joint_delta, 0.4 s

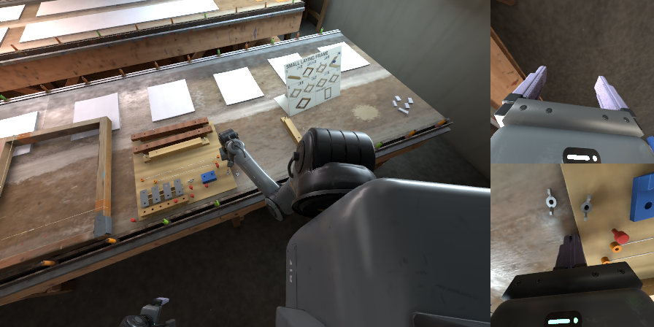R joints 1 1 48 89 6 -90 15, 301 -547 803, 0 0 -100, 93 37 0, 3. L joints 9 -2 -15 77 -7 -86 22, 463 128 783, 0 0 -100, 0 100 0, 94. Torso joints 538. Base. Head -83 60. Camera 168 -66 1654, 6 -49 -87, -99 -12 0

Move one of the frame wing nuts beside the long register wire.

R547551461470511460524497 L501500500500500500500500
